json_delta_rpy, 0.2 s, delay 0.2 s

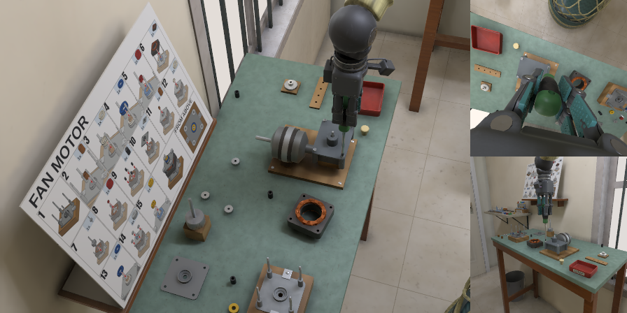R 613 -72 242, 0 0 -100, -5 100 0, 31. Camera 446 786 1278, 27 -53 -80, -93 -34 -9

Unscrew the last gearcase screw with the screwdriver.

{"arm": {"position": {"x": 1.2, "y": 0.0, "z": 0.0}, "rotation": {"roll": -0.2, "pitch": -0.1, "yaw": 21.9}, "grip": 0.18}}
